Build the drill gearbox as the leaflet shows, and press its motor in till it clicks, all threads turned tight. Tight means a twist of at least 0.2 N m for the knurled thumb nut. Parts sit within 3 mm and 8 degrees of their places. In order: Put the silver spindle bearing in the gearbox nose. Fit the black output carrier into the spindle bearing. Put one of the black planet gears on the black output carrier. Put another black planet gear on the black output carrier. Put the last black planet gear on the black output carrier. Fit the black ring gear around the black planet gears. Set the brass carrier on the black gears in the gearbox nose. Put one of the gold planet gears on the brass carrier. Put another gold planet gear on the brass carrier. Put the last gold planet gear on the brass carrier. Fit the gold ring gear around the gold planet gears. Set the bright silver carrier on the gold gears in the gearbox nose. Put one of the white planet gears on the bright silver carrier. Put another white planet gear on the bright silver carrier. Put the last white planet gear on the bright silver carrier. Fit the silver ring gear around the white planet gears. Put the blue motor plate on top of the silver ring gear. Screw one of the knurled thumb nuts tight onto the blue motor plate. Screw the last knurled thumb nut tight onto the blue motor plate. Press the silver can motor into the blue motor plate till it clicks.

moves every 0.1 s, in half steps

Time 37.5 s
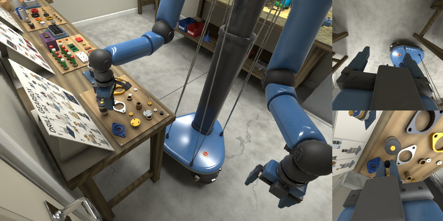C548 R452646385500600499504501600014e505591446 L588641297500600500421500561094e605592375

R474434559500494500500
R463458587502492499500
R453472605502492499500
R449478612500490500500
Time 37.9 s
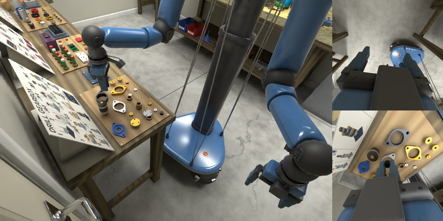C548 R443637405500600499498501600014e505593453 L588641297500600500421500561094e605592375

R448480614500490500500
R450482614502490501500
R450482614502490501500
R448482614502490501500
